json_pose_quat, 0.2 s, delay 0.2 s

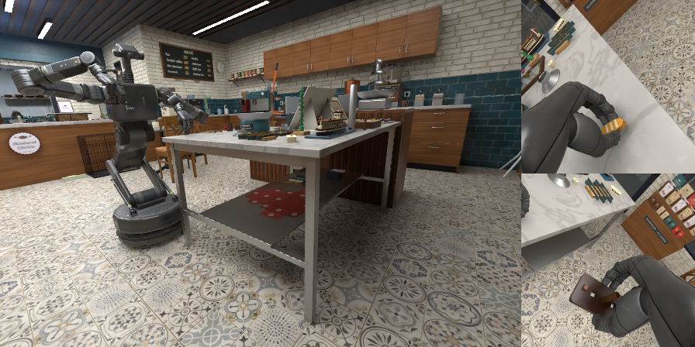R 460 -231 1012, 0 0 -100, 94 34 0, 45, tips 15 15 124, 24 75 126, 6 76 125, -10 42 56, -22 42 51. L 508 97 827, 0 0 -100, -100 5 0, 12, tips 15 -31 124, 24 -58 125, 6 -58 125, -9 -41 58, -21 -40 53. Base. Camera 1785 -657 934, -64 72 -27, 76 65 -4
{"right": {"position": [0.460, -0.231, 1.012], "rotation": [0.001, 0.573, 0.819, -0.001], "gripper": 0.045, "thumb": [0.015, 0.015, 0.124], "index": [0.024, 0.075, 0.126], "middle": [0.006, 0.076, 0.125], "ring": [-0.010, 0.042, 0.056], "little": [-0.022, 0.042, 0.051]}, "left": {"position": [0.508, 0.097, 0.827], "rotation": [0.000, 0.689, -0.725, -0.002], "gripper": 0.012, "thumb": [0.015, -0.031, 0.124], "index": [0.024, -0.058, 0.125], "middle": [0.006, -0.058, 0.125], "ring": [-0.009, -0.041, 0.058], "little": [-0.021, -0.040, 0.053]}, "base": [0.000, 0.000, 0.000]}

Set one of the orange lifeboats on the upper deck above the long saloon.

{"right": {"rotation": [0.002, 0.573, 0.819, -0.002], "gripper": 0.031, "thumb": [0.016, 0.028, 0.123], "index": [0.024, 0.070, 0.124], "middle": [0.006, 0.070, 0.123]}, "left": {"position": [0.509, 0.098, 0.877], "gripper": 0.000, "thumb": [0.016, -0.041, 0.121], "index": [0.023, -0.052, 0.123], "middle": [0.006, -0.053, 0.123], "ring": [-0.010, -0.042, 0.057], "little": [-0.021, -0.041, 0.051]}}
